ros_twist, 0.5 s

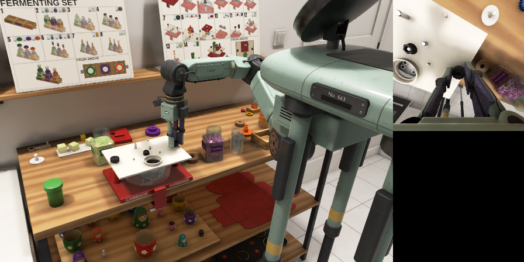R 521 249 119, 0 0 -100, 44 -90 0, 25. Base. Camera -340 696 632, 76 -47 -44, -52 -86 3

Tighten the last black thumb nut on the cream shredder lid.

twist: {linear: {x: 0.001, y: 0.000, z: 0.000}, angular: {x: 0.00, y: 0.01, z: -1.96}}
gripper: {position: 0.000}
cmd_vel: {linear: {x: 0.000, y: 0.000}, angular: {z: 0.000}}
